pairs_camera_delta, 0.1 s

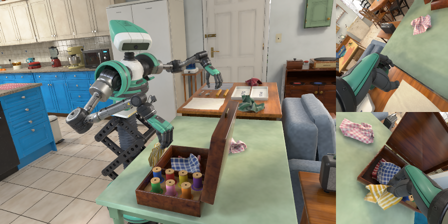R -13 138 1002, 2 94 35, 93 11 -35, 0, tips 15 36 125, 21 49 125, 4 48 126, -12 47 122, -28 49 109. L 292 -167 1531, 8 94 33, -63 -21 75, 48, tips 15 -16 124, 21 -78 125, 4 -78 125, -12 -79 122, -27 -81 109. Base. Camera 564, -9 -94 -32

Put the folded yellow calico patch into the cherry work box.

R: position x=+18 y=+5 z=-4 rotation rx=+0.1 ry=-0.2 rz=+0.5 grip=+1 thumb thumb_x=+2 thumb_y=+15 thumb_z=-5 index index_x=-1 index_y=-6 index_z=-2 middle middle_x=+0 middle_y=-3 middle_z=-2 ring ring_x=+0 ring_y=+1 ring_z=+0 little little_x=+0 little_y=+0 little_z=+0 | L: position x=+0 y=+0 z=+0 rotation rx=+0.0 ry=+0.0 rz=+0.0 grip=+1 thumb thumb_x=+0 thumb_y=+0 thumb_z=+0 index index_x=+0 index_y=+0 index_z=+0 middle middle_x=+0 middle_y=+0 middle_z=+0 ring ring_x=+0 ring_y=+0 ring_z=+0 little little_x=+0 little_y=+1 little_z=+0 | base forward=+0 left=+0 turn_left=+0.0
